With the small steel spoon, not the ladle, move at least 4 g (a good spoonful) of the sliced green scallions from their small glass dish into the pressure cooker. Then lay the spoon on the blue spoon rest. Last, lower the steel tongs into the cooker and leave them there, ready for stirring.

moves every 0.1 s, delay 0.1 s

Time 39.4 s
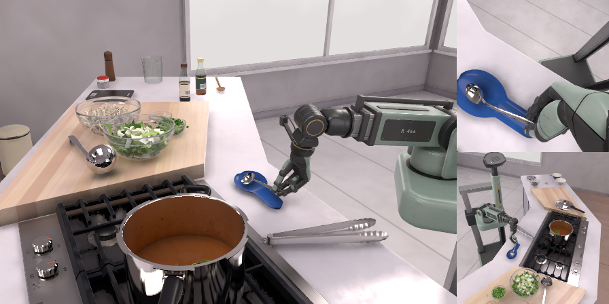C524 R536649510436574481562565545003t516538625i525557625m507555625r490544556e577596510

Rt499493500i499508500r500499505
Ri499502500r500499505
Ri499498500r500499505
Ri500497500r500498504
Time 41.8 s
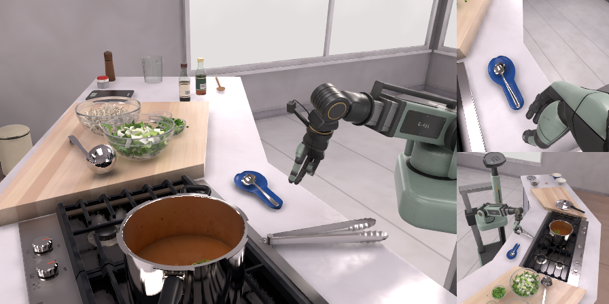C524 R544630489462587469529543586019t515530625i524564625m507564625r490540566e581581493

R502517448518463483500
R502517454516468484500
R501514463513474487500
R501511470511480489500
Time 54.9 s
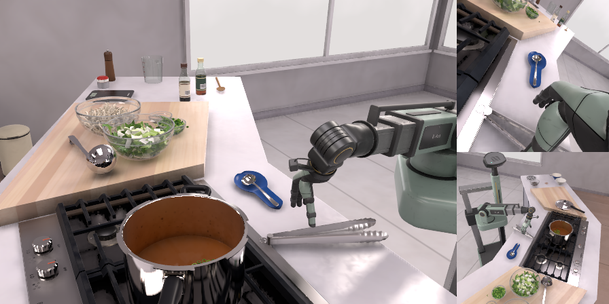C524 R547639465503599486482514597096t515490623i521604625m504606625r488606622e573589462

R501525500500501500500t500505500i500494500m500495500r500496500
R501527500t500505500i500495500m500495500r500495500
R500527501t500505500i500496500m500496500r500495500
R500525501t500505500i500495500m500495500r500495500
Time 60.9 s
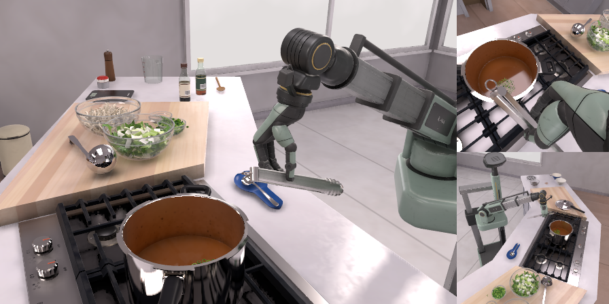C524 R525590419529585457426549547011t515533623i519559625m505560625r488560621e551544446

R485454445489466504500
R488454449488466505500
R490456453488466506500
R490460459487466507500
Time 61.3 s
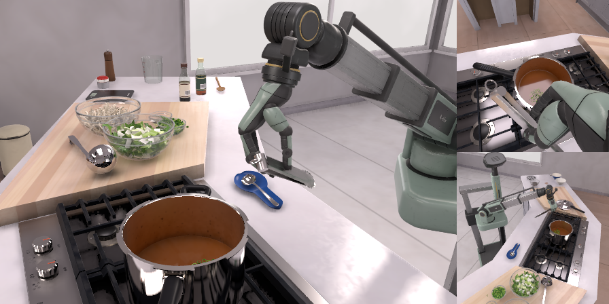C524 R521577403540582460415550516011t515533623i519559625m505560625r488560621e542532436

R490464464487466508500
R488470471487467509500
R487476476487469510500
R485483483486470511500
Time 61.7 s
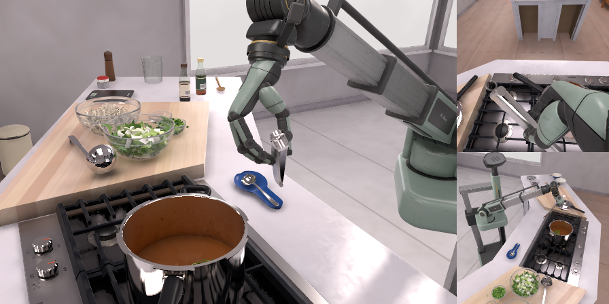C524 R518564389548581467413541472011t515533623i519559625m505560625r488560621e534524431

R483489488486472511500
R482495493487474511500m500494497r500498499
R483499496488477510500
R484501499489479509500
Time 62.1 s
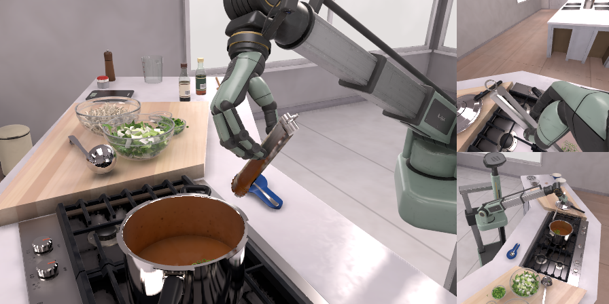C524 R513560384549582470423525441011t515533623i519559625m505560625r488560621e526524432

R484501502490482508500
R486502503492485507500
R488502504494489506500
R491502504495492504500
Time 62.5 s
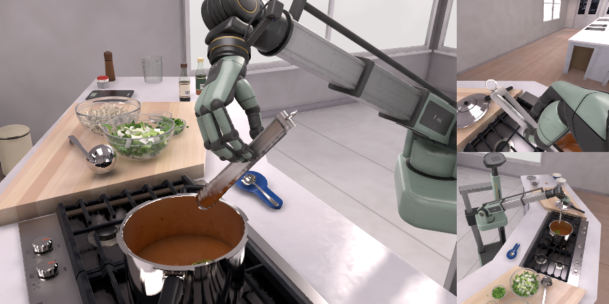C524 R508560383547583472436510424011t515533623i519559625m504559624r488559620e518528434

R494501503497495503500
hold
hold
R500498502500499500500
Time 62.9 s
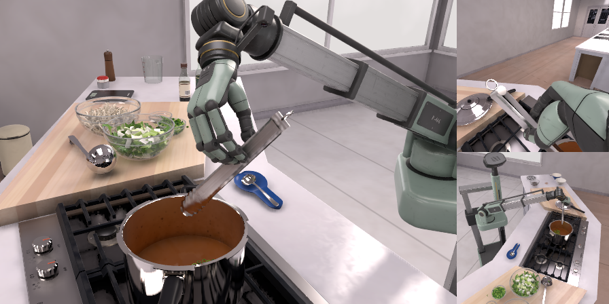C524 R505561384546584472441505419011t515533623i519559625m504559624r488559620e515530436

R500498502
hold
hold
R499502503t502524490i501481492r499500500
R497507504
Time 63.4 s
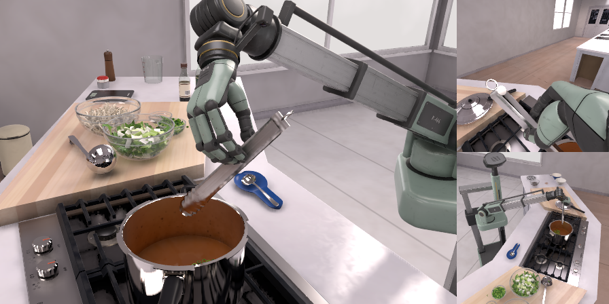C524 R505561384546584472442505419011t515533623i519559625m504559624r488559620e515530436

R494516507500501500500
R492525509501501500500i498483493
R490533511
R489538513502501500500
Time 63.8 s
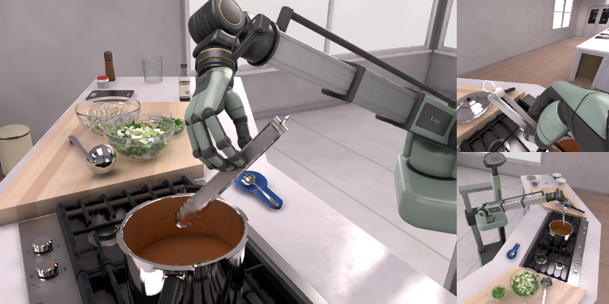C524 R504566385546584472442505419012t515533623i523559625m505560625r487561621e514533437

R488540514502502500500
R488541515502502500500
R487541514502502500500
R487541514
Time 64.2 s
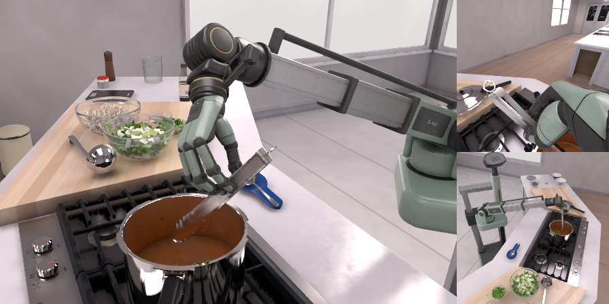C524 R501578389546584473440507420012t515533623i522559625m505560625r487561621e511544440

R487541514502502500500r501497499
R488541514
R489539513502502500500
R491536511503501501500
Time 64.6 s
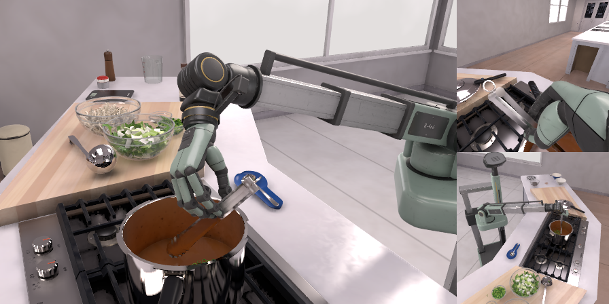C524 R497592393546585473439508421012t515533623i522559625m505560625r487560621e509555443

R493531508
R496526506504500503500
R498524504504500504500
R499522502505500505500
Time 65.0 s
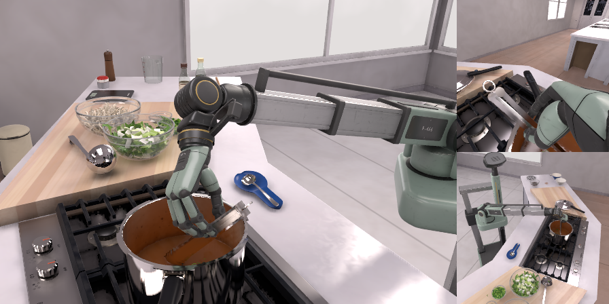C524 R494603396545586475438510422012t515533623i522559625m505560625r488560621e507564444

R500519501505500505500
R500515501504500504500
R500509501
R500504501
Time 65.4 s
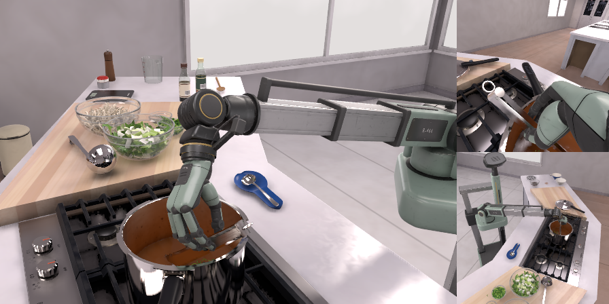C524 R494610396541589480438511423012t515533623i522559625m505560624r488560621e509568443

Rt503524491i498482492m500494498
hold
hold
hold
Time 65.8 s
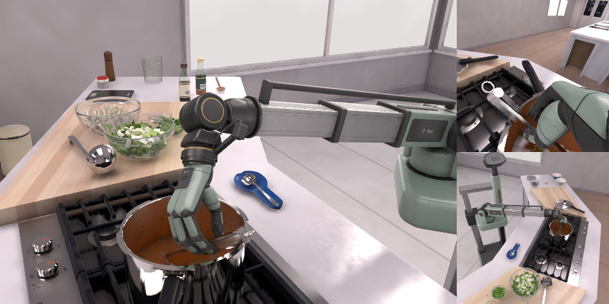C524 R494611396540590481437511423012t516533624i522559625m505560625r488560621e509569442

hold
hold
hold
hold
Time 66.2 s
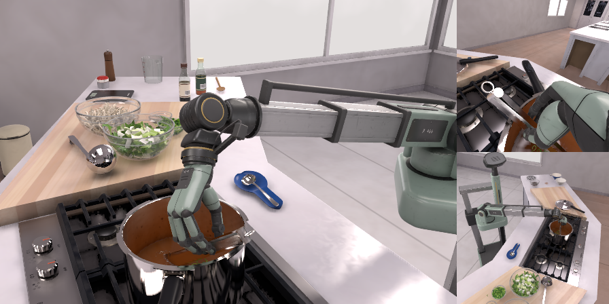C524 R494611396540590481437511423012t516533624i522559625m505560625r488560621e509569442

hold
R500499501t501514496i498490496m500497499r500499500
Rt500501500i500499500m500499500r500499500
Rt500499500i500501500m500501500r500501500
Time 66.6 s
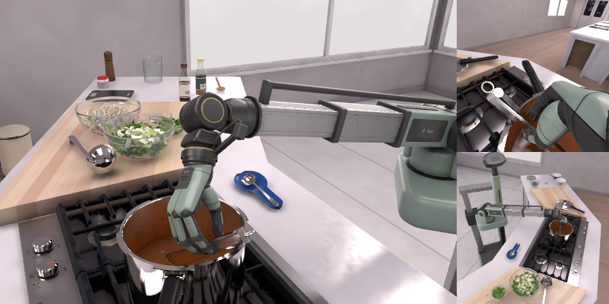C524 R494611396540590481437511423012t516533624i522559625m505560625r488560621e509569442

hold
Rt500502499i500501500m500501500r500501500
Rt500504498m500500499r500501500
Rt500502498i500502499m500503499r500504499
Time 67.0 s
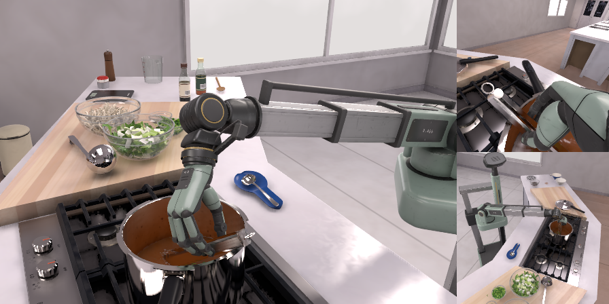C524 R494611396540590481438511423022t516525625i522562626m505563625r487562621e510569442

Rt499499499i500508499m500508499r501506499
Rt499495499i499512498m500511499r501508500
Rt498492499i499515498m500514499r501511500
Rt498489499i498514499m500514499r501514500
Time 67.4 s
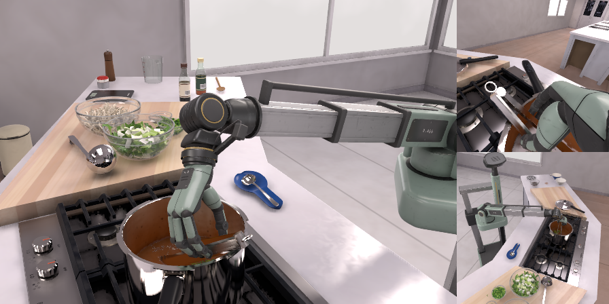C524 R494611396540590481437511423035t516521624i522570625m504571625r488570621e509569442

Rt499488501i499510501m500511501r500515500
Rt500490501i500507501m500508501r499511501
Rt501495501m500504501
hold
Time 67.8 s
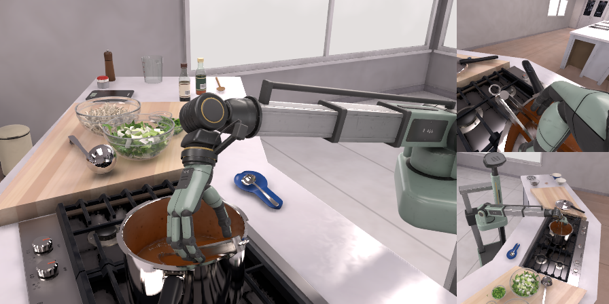C524 R494611396540590481437511423060t514510624i521584625m504584625r488584621e509569442

hold
hold
hold
hold
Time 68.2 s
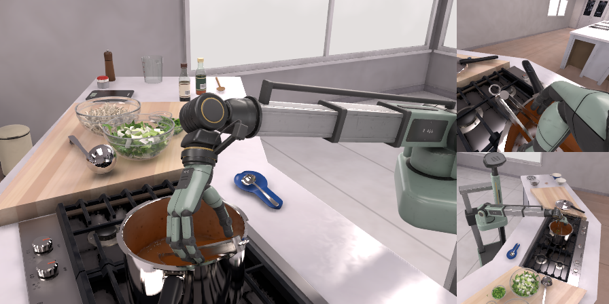C524 R494611396540590481437511423065t515507624i521587625m504587625r487588622e509569442

hold
hold
hold
hold
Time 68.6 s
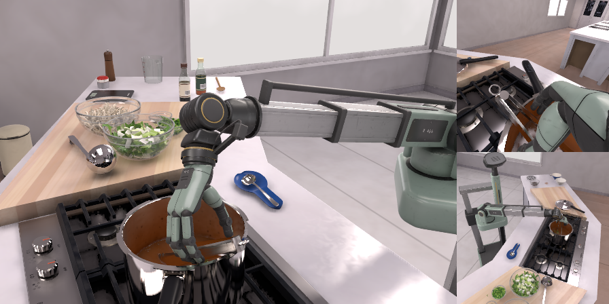C524 R494611396540590481437511423065t515507624i521587625m504587625r487588622e509569442

hold
hold
hold
hold
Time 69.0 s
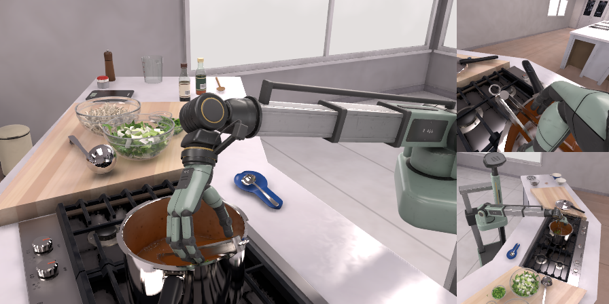C524 R494611396540590481437511423065t515507624i521587625m504587625r487588622e509569442

hold
R499497502
R498494503
R495487504
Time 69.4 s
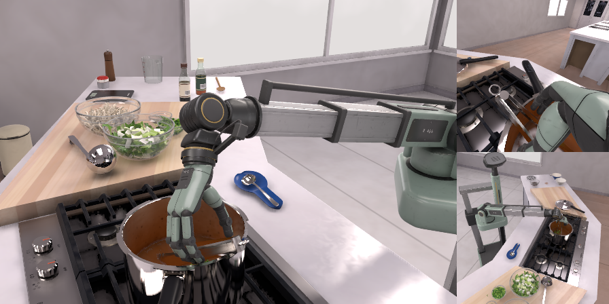C524 R494611396540590481437511423065t515507624i521587625m504587625r487588622e509569442

R491479505
R489473507
R490468509
R495465513
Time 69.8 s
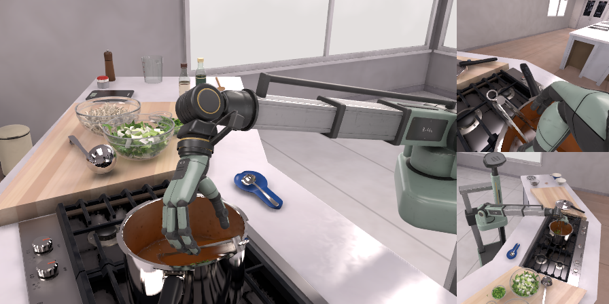C524 R491606397540590481437511423065t515507624i521587625m504587625r487588622e507565443

R502463519
R511462525
R521460532
R527462534
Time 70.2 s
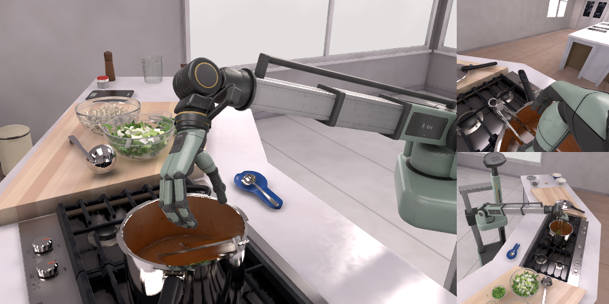C524 R491595402539590481437511423065t515507624i521587625m504587625r487588622e507555447

R528465532
R524472527
R517480520
R510486513
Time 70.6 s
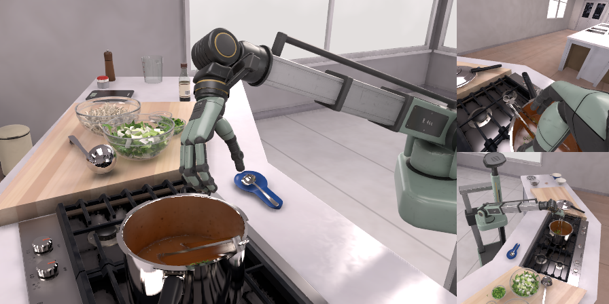C524 R499585411539590481437511423065t515507624i521587625m504587625r487588622e515546456

R505492508
hold
hold
hold
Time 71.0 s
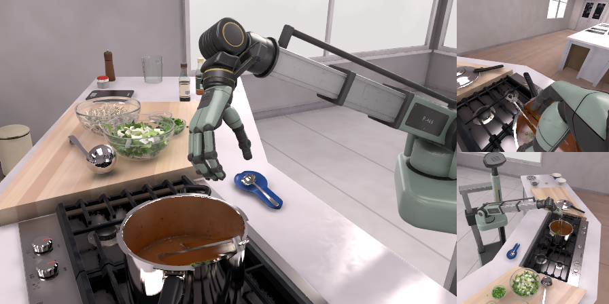C524 R502581415539590481437511423065t515507624i521587625m504587625r487588622e518543459

hold
hold
hold
hold
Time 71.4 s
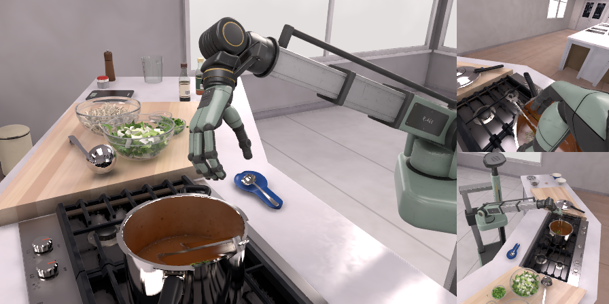C524 R502581415540590481437511423065t515507624i521587625m504587625r487588622e518543459

hold
hold
hold
hold
